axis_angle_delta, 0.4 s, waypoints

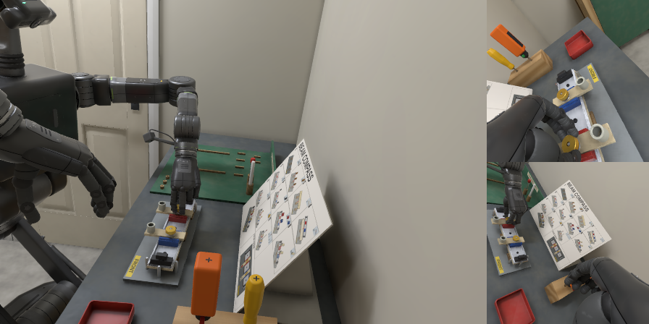R 518 -351 312, 0 0 -100, 64 77 0, 64, tips 14 7 124, 21 86 126, 4 87 125, -13 87 122, -27 89 109. L 493 34 75, 0 0 -100, -44 90 0, 15, tips 15 -28 124, 24 -57 125, 4 -61 125, -11 -43 56, -22 -42 51. Base. Camera 846 -651 593, -23 87 -43, 94 31 11

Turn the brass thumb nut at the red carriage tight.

right position: 0.0 0.0 0.0; gripper: 6.4; thumb: 0.0 0.0 0.0; index: 0.0 0.0 0.0; middle: 0.0 0.0 0.0; ring: 0.0 0.0 0.0; little: 0.0 0.0 0.0
left position: 0.1 0.0 0.0; rotation: -0.02 0.01 -1.00 2.8; gripper: 0.1; thumb: 0.0 -3.2 -1.3; index: -0.3 1.4 -0.6; middle: 0.1 1.6 -0.8; ring: 0.0 0.0 0.0; little: 0.1 0.0 0.0
base: 0.0 0.0 0.0
